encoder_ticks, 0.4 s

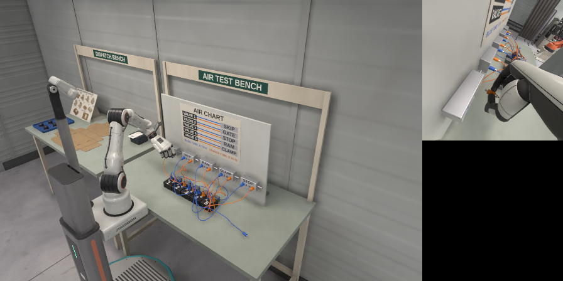R joints -32 25 101 -65 83 124, 604 155 980, 26 0 -97, -1 -100 0, 0, tips 26 51 154, 26 80 157, 9 64 89, -14 61 79, -31 59 72. Torso joints 547. Base. Camera -578 -1274 2063, 67 58 -46, 65 -76 -2
1681,2336,3201,1308,2993,3460,0,26,51,154,26,80,157,9,64,89,-14,61,79,-31,59,72,547,0,0,2048

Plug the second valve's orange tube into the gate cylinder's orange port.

1692,2359,3167,1304,2993,3448,0,29,64,149,29,67,150,9,65,88,-15,62,78,-31,60,71,547,0,0,2048
